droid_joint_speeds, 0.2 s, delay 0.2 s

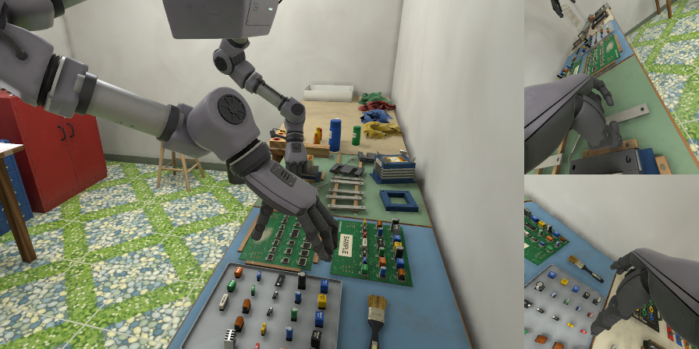R joints -66 53 136 -17 -39 66, 219 -350 1000, 0 0 -100, 100 0 0, 96, tips 15 -12 123, 26 105 124, 5 106 125, -16 106 122, -40 102 103. L joints -46 30 108 70 -53 -93, 92 298 802, 0 -3 -100, -23 97 -3, 17, tips 16 -24 108, 23 -68 110, 5 -44 74, -11 -40 66, -27 -38 60. Torso joints 618. Base. Camera 302 -812 1316, -25 88 -40, 96 27 -2

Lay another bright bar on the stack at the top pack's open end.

[0.02, -0.04, 0.01, 0.04, 0.00, -0.07, 0.00, 0.000, 0.000, 0.000, 0.000, 0.000, 0.000, 0.000, 0.000, 0.000, 0.000, 0.000, 0.000, 0.000, 0.000, 0.000, 0.14, -0.11, -0.26, 0.02, -0.04, -0.19, 0.83, 0.000, 0.000, 0.000, 0.000, 0.000, 0.000, 0.000, 0.000, 0.000, 0.000, 0.000, 0.000, 0.000, 0.000, 0.000, 0.000, 0.000, 0.000, 0.00]
